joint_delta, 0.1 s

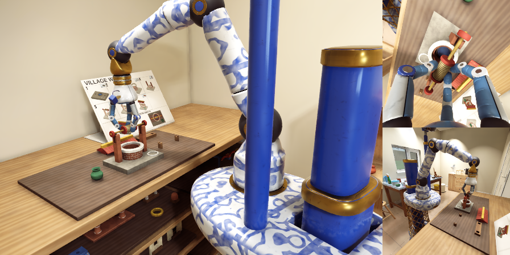R joints -18 22 7 95 -3 64 12, 482 190 997, -1 0 -100, 97 25 -1, 20, tips 0 -27 146, 13 9 143, -8 8 145. Torso joints 499. Base. Camera -414 589 1287, 76 -58 -30, -61 -79 -3

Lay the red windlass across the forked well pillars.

R503504501509503485497485t500509497i498498499m502492497
